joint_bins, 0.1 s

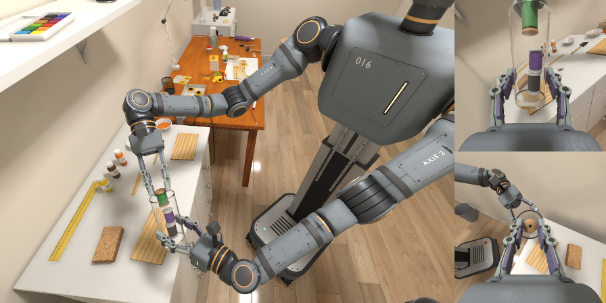R joints 38 24 72 75 -93 114, 633 -211 291, 26 79 -55, 95 -32 0, 26. L joints 41 -14 31 83 -58 54, 655 -145 187, 33 -94 -9, -90 -28 -34, 60. Torso joints 821. Camera 687 118 743, -44 -51 -74, -77 64 2

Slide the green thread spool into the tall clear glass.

128 128 128 128 128 128 160 128 128 128 128 128 128 120 128
